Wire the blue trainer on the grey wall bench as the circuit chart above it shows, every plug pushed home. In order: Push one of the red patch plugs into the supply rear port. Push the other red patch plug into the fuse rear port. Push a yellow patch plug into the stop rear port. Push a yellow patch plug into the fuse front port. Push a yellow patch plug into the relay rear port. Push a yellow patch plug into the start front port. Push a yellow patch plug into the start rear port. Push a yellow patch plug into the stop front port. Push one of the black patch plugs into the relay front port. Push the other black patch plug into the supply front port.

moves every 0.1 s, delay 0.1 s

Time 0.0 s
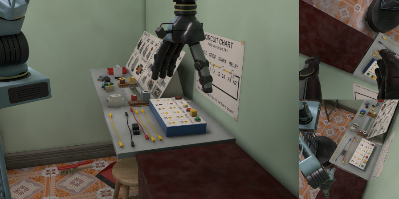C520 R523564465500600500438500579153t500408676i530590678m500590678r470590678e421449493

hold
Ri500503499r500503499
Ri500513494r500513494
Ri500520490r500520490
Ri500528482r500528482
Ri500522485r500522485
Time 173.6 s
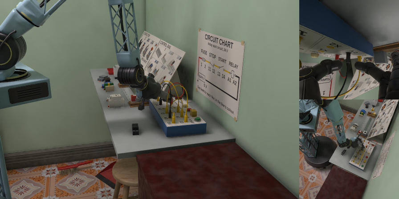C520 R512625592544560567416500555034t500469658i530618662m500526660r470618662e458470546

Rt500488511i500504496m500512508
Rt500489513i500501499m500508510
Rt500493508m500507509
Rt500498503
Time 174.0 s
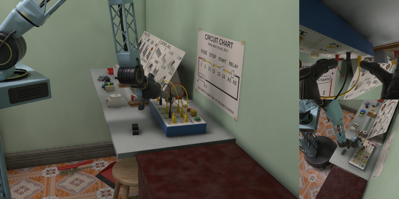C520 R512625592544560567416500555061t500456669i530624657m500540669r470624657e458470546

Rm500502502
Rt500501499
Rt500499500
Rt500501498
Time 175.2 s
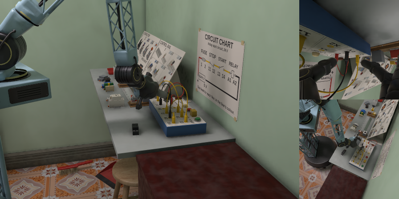C520 R507622589544561566416501555064t500456669i530624657m500542672r470624657e455466545

R467482486492500505500
R464478488489500508500
R466477490486499510500
R470477490485499510500
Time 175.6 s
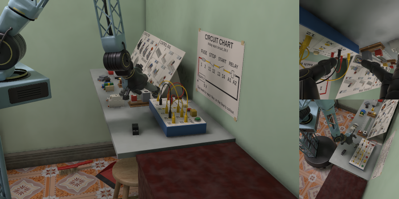C520 R493614584537574556416501554064t500456669i530624657m500542672r470624657e436451545

R473478490486500510500e447468489
R479482492488500508500e458477488
R486486493490500506500
R489489496492500506500
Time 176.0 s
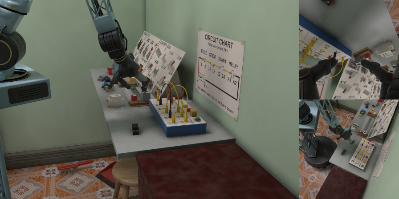C520 R483606580528586543416501554064t500456669i530624657m500542672r470624657e418441542

R489489496492500506500e476490506
R489489496492500505500e476491512
R490490497493500505500
R491491497494500504500
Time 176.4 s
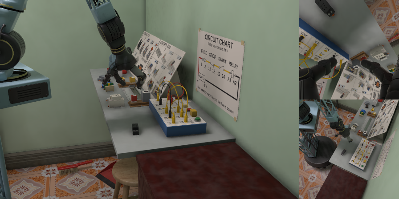C520 R478602578522592533416500554064t500456669i530624657m500542672r470624657e408437545

R495495497
R499498499498500501500
hold
hold
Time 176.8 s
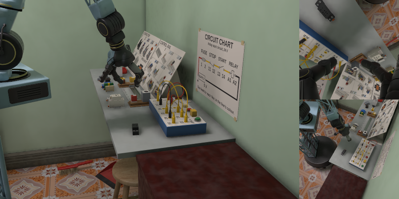C520 R477600577520593530416500554064t500456669i530624657m500542672r470624657e405436546

hold
hold
hold
hold
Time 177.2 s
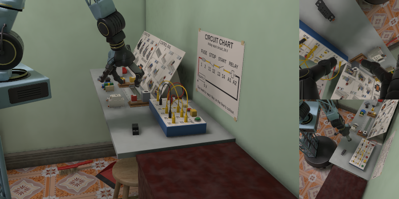C520 R477600577520593530416500554064t500456669i530624657m500542672r470624657e405436546

hold
hold
hold
hold
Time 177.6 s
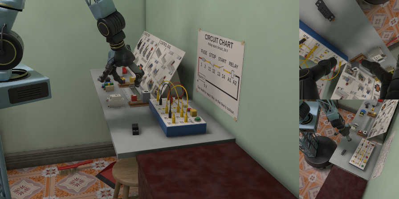C520 R477600577520593530416500554064t500456669i530624657m500542672r470624657e405436546

done
